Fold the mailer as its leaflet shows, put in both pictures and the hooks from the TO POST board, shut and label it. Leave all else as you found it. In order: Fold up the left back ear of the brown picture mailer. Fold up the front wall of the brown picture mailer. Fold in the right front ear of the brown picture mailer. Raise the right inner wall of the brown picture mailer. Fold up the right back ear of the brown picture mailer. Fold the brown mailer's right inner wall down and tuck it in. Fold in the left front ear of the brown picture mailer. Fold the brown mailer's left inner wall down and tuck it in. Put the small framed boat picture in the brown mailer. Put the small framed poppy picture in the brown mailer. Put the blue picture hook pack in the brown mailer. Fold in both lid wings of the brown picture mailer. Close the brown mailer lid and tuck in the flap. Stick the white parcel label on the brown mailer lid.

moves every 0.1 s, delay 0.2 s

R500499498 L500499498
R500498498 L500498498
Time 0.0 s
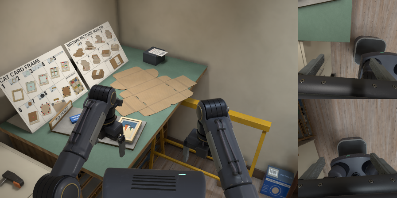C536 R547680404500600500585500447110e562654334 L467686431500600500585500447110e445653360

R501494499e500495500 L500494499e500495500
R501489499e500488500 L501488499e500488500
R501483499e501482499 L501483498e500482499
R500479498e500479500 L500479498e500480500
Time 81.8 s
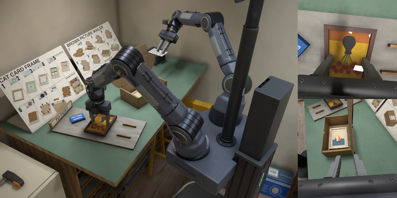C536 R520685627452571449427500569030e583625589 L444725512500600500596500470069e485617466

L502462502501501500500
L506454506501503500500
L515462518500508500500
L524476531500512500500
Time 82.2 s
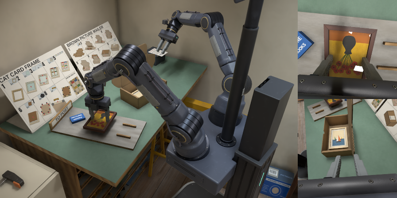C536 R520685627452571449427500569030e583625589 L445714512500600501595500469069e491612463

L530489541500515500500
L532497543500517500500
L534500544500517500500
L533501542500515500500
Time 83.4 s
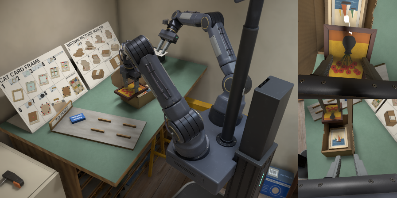C536 R520685627452571449427500569030e583625589 L484707564500600500573499432069e497618495

L527500534
L520501525
L509500512
L503499503
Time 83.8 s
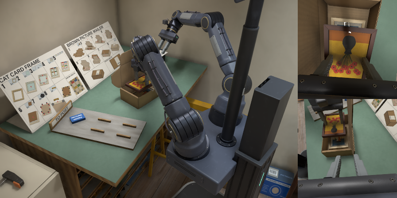C536 R520685627452571449427500569030e583625589 L496707580500600499573499432069e502624507

hold
hold
L498508500
L496518501
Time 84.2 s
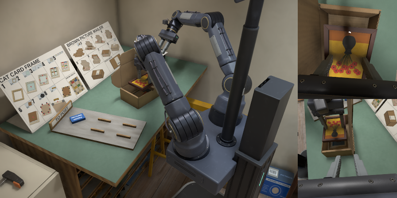C536 R520685627452571449427500569030e583625589 L497708582500600500573500432069e503624508

L496526500
L498529499
L500528498
L500523498
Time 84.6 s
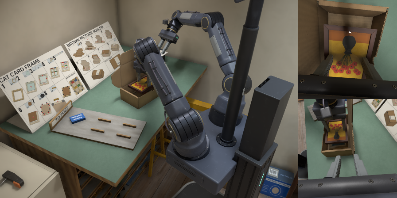C536 R520685627452571449427500569030e583625589 L496716583501600500573499432069e501628511

L500516499
L500510499
L500504498
L500501498
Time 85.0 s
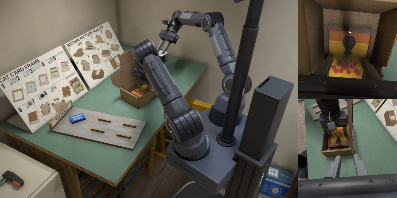C536 R520685627452571449427500569030e583625589 L496726583500600500573500432069e501631513

hold
L500501498500500500490
hold
hold
L501501498500500500497
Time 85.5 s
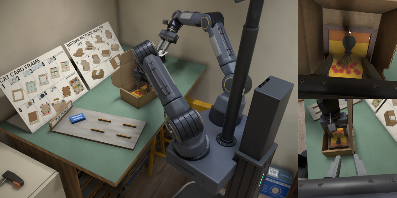C536 R520685627452571449427500569030e583625589 L496726583500600500573500432068e501631513

hold
L500501498
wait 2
L500491498
L501479498
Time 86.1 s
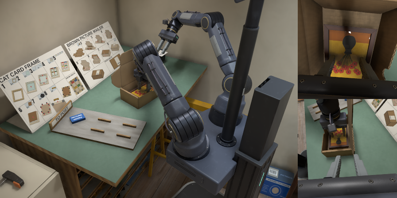C536 R520685627452571449427500569030e583625589 L496726583500600500573500432058e501631513

L501464498
L499455494500499500500
L489462483501494500500
L477474470501489500500
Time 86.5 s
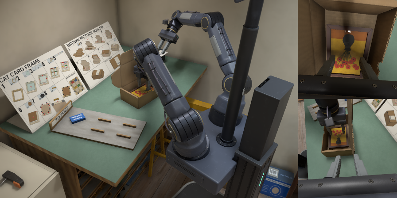C536 R520685627452571449427500569030e583625589 L496716583500600500573500432058e502626509

L468488461501485499500
L465495458501484499500
L465498458501483500500
L465497458501483500500
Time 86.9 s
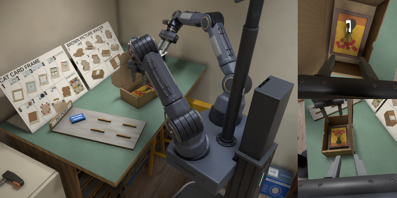C536 R520685627452571449427500569030e583625589 L486706570501600502584500446058e498618495

L466497459501484500500
L465498458501483500500
L464498461501483500500
L461498462501482500527
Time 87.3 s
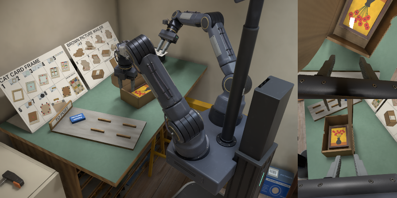C536 R520685627452571449427500569030e583625589 L471705553500600504595501468058e495613482

L458499467501481500500
L455500472501481500500
L452500478501480500500
L449501481502479500500
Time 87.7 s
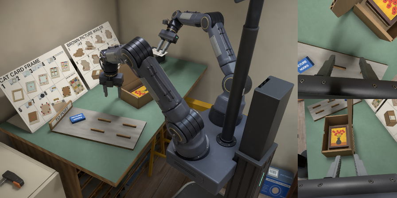C536 R520685627452571449427500569030e583625589 L453705538499600505600501495058e492613475

L450501483502480500500
L450501483501480500500
L450501484501480500500
L455501486501482501500
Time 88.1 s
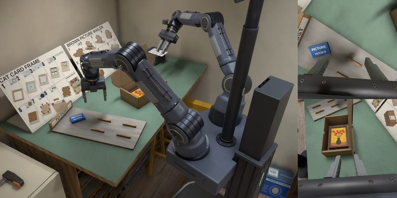C536 R520685627452571449427500569030e583625589 L431706530498600507597500525085e484620476

L466501489501486501500
L478500492501491501500
L489499496501496501500
L497499498
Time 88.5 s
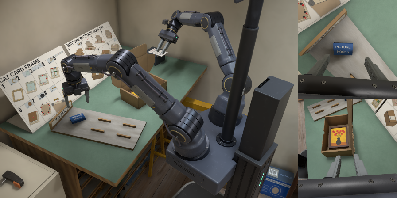C536 R520685627452571449427500569030e583625589 L414706525496600508588500548085e478627478

L501500499500500500500
hold
L501501500
L502507500
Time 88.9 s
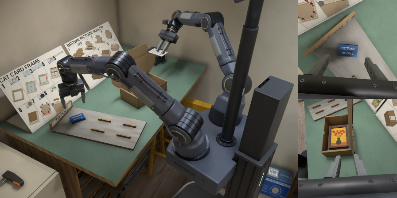C536 R520685627452571449427500569030e583625589 L412707525496600508587500550085e478627478

L502517499500499500500
L502529498
L503535499
L502532499
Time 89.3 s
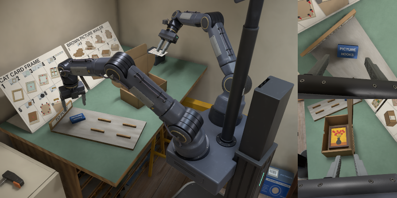C536 R520685627452571449427500569030e583625589 L412714525496600508586500550085e476629478

L501525499
L501517499
L501511499
L501509499
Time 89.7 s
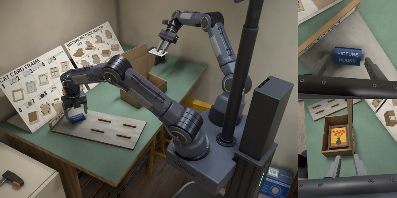C536 R520685627452571449427500569030e583625589 L413725525496600508586500550085e474633480

L501508499
L501505500
hold
hold
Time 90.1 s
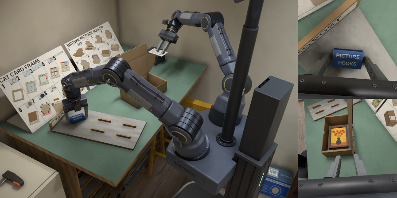C536 R520685627452571449427500569030e583625589 L413729524496600508586500550085e473634480

L501499499500500500497
hold
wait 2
L501499500500500500497
hold
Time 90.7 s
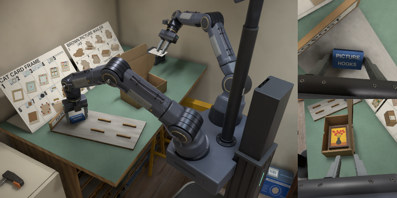C536 R520685627452571449427500569030e583625589 L413729524496600508586500550082e473634480

L501499499500500500497
hold
L500499499500500500497
hold
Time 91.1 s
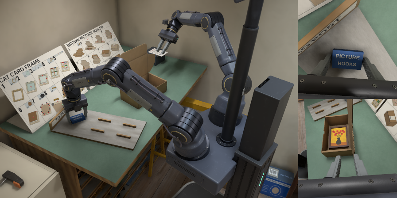C536 R520685627452571449427500569030e583625589 L413729524496600508586500550076e473634480

L501499500500500500497
hold
L501499499500500501497
hold
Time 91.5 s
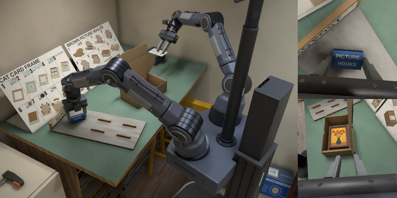C536 R520685627452571449427500569030e583625589 L413729525496600508586500550070e473635480

L501500499500500500497
hold
hold
L502490499
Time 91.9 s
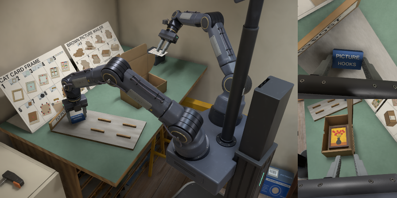C536 R520685627452571449427500569030e583625589 L413729524496600508586500550069e473634480

L503478498500500500497
L504463496
L507455496
L517455501500498500500
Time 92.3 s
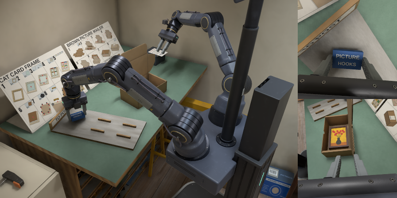C536 R520685627452571449427500569030e583625589 L413720524496600508586500550069e476630478

L529462507500496500500
L540478513500494500500
L547492517500493500500
L550499520500493500500
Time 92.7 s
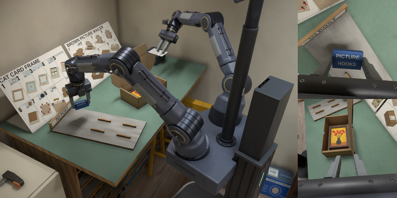C536 R520685627452571449427500569030e583625589 L425705527495600507583500555069e485619476

L551500520500492500500
L550500519500492500500
L550500520500492499500
L550500522500493499500e522491512
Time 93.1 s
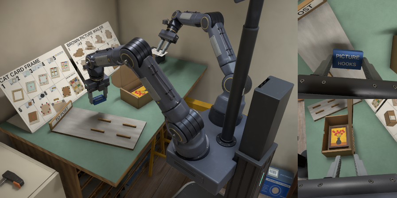C536 R520685627452571449427500569030e583625589 L446705535494600507577501564069e495612477

L549501524500494500500
L546501528500495500500
L544501531500496499500
L539501535
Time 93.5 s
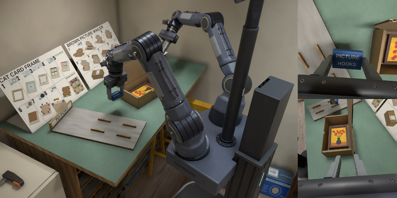C536 R520685627452571449427500569030e583625589 L466706546493600506570501571069e504609482

L536501539501499500500
L534501541
L533501541
L532501541
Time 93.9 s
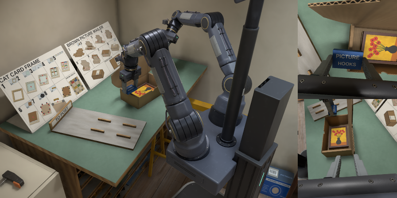C536 R520685627452571449427500569030e583625589 L482707562493600506568500573069e510611493

L532501540500500500500
L525500532
L519500524
L510500512
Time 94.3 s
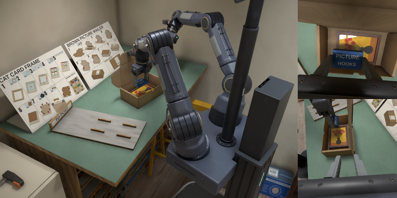C536 R520685627452571449427500569030e583625589 L495707579493600506568501573069e516616505

hold
hold
L500499498
L500500499
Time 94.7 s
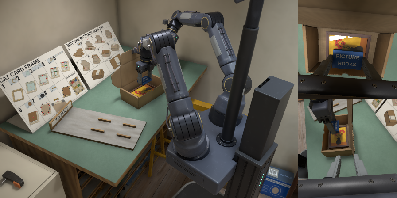C536 R520685627452571449427500569030e583625589 L498708582493600506568500573069e517618508

L499507499
L497516499
L497524499
L499528499
